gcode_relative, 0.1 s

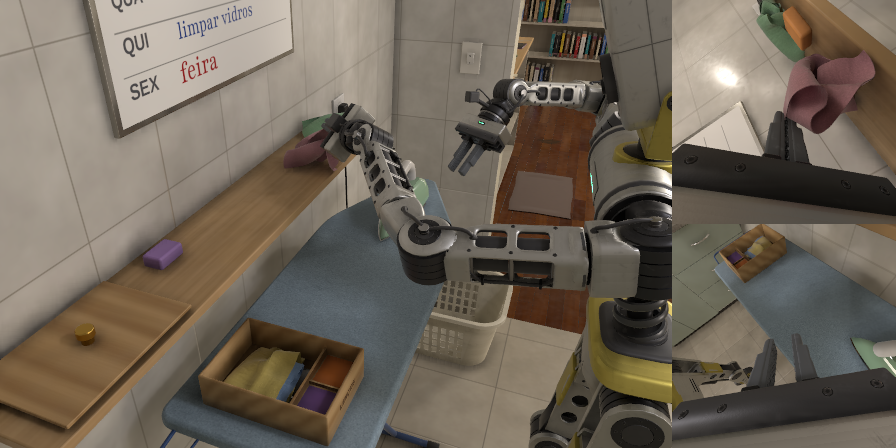R 361 -221 1138, 41 62 -67, 84 -55 0, 20. L 643 -151 1233, 69 -71 -15, 44 57 -69, 2. Base. Camera 236 941 1653, 30 -81 -50, -94 -33 -2

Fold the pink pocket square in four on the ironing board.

T2 G91 G1 X-4.8 Y4.0 Z9.2 A0.1 B0.7 C0.9 S0.0
